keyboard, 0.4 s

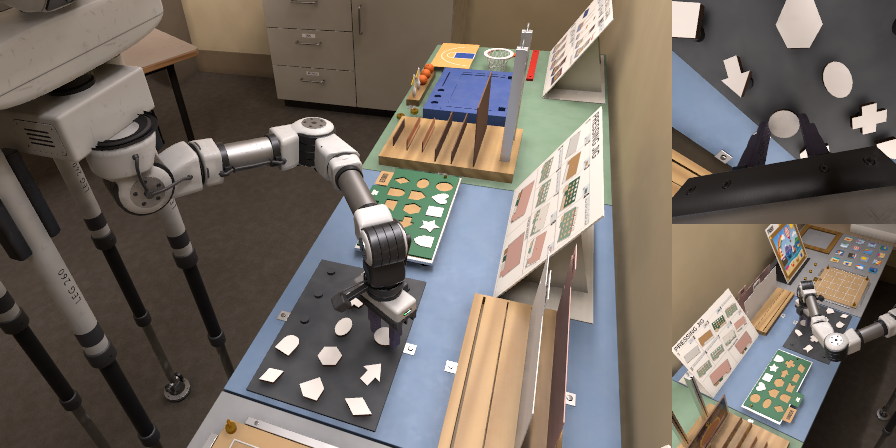R 35 760 605, 0 100 0, -64 0 77, 40. Base. Camera 786, -5 63 78, 100 8 0

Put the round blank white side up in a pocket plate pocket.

> d17 r39 w40 x10
